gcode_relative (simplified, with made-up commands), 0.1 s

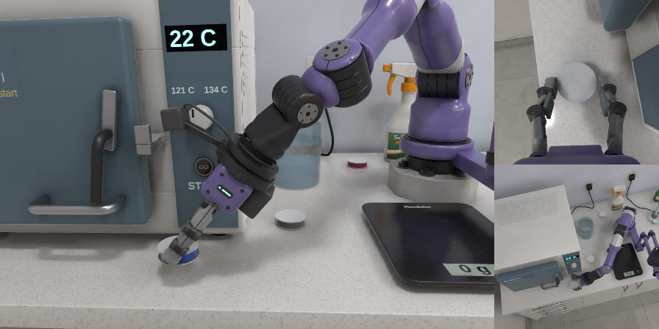R 395 290 48, 62 -6 -78, -11 -99 0, 46. Camera 287 680 259, 7 -95 -29, -100 -7 -3

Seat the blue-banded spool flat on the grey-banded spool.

G91 G1 X-18.3 Y4.3 Z5.1 A-0.3 B0.3 C3.8 S42.2
